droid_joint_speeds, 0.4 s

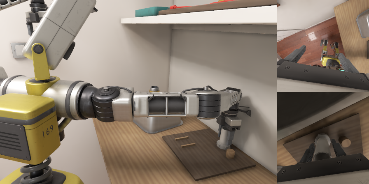R joints 103 80 -116 59 -81 80 -136, 374 -637 903, 0 0 -100, -92 -40 0, 57. L joints -13 146 50 82 146 -113 37, 333 228 1318, 0 0 -100, 0 -100 0, 110. Torso joints 399. Base. Camera -468 -459 1388, 91 25 -33, 26 -96 1

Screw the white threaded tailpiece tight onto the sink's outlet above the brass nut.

[0.09, -0.01, -0.14, -0.01, 0.05, -0.04, -0.01, 0.48, 0.00, 0.01, 0.00, -0.01, 0.00, -0.01, 0.00, 0.00, -0.002, 0.000, 0.000, 0.000]
